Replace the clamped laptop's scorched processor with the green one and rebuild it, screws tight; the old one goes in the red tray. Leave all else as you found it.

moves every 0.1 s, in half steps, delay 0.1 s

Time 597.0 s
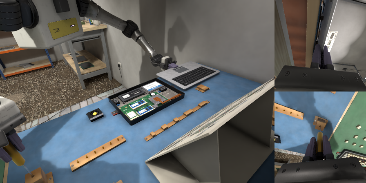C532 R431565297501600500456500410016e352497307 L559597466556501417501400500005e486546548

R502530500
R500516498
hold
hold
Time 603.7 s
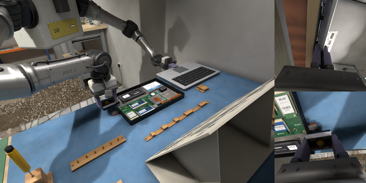C532 R469587371500600500418500443055e412528310 L559597466556501417501400500005e486546548

R612496540
R612494540
R614494540e592500561
R614494540
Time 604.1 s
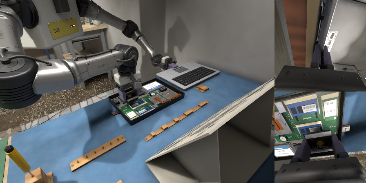C532 R492587379499600500418500443055e431532321 L559597466556501417501400500005e486546548

R614496540
R614496540500502500500
R614496540
R610496538
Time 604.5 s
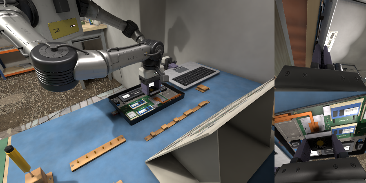C532 R516586388499600500417499444055e450532337 L559597466556501417501400500005e486546548

R596504533
R575514524
R547532513
R522542507
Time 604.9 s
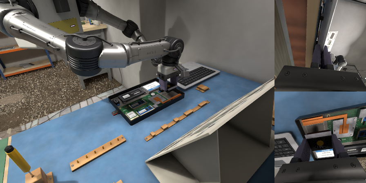C532 R535587394499600501417499444055e462531355 L559597466556501417501400500005e486546548

R506534502
hold
hold
hold
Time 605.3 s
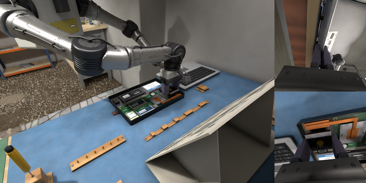C532 R536592395500600500417500444055e464533360 L559597466556501417501400500005e486546548

R502506498
R502510496
R502512498
R502510500500500498500
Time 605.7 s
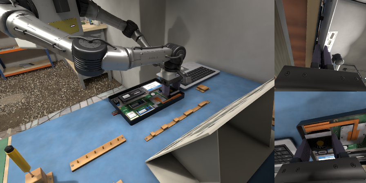C532 R537594395500600500417500444055e464534360 L559597466556501417501400500005e486546548

R500510500
R500510498e504498502
R502512498
R502510500
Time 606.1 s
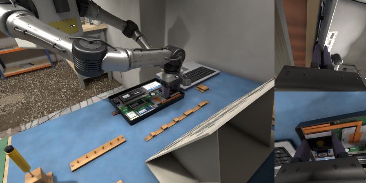C532 R537596395500600500417500444055e464534361 L559597466556501417501400500005e486546548

R500508500
hold
hold
R500502498500500500510
R500500498500500500504
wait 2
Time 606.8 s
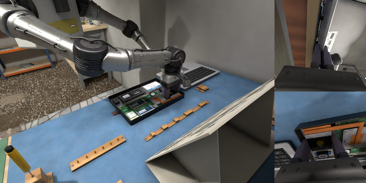C532 R537597395500600500417500444055e464534361 L559597466556501417501400500005e486546548

hold
hold
hold
hold
